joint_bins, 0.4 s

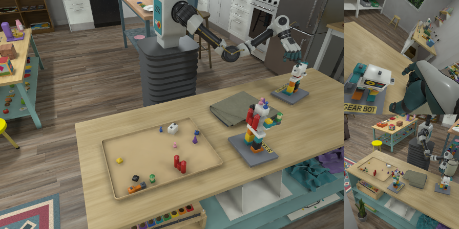R joints 43 32 79 -16 -106 67, 497 -568 231, 7 -9 -99, -1 -100 9, 53, tips 15 1 125, 15 93 125, 6 43 74, -10 40 66, -22 39 60. Torso joints 349. Base. Camera -594 -1459 833, 30 73 -62, 92 -38 -1

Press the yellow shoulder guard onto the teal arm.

82 146 168 158 110 158 141 128 128 128 128 128 128 128 128 128 128 128 128 128 128 128 128 128 128 128
